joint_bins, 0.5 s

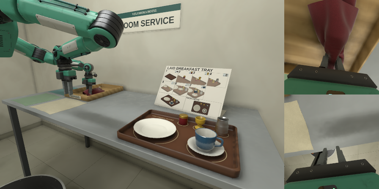R joints 58 64 -98 144 -129 81 -96, 290 -246 141, 0 -1 -100, -1 -100 1, 30. L joints 62 8 -86 62 -111 79 57, 624 -5 35, -8 -1 -100, 3 -100 1, 20. Torso joints 788. Base. Camera -182 -993 335, 83 49 -25, 51 -86 0

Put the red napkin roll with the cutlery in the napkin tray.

128 128 128 128 128 128 128 70 130 121 132 116 137 136 129 36 128 128 128 128
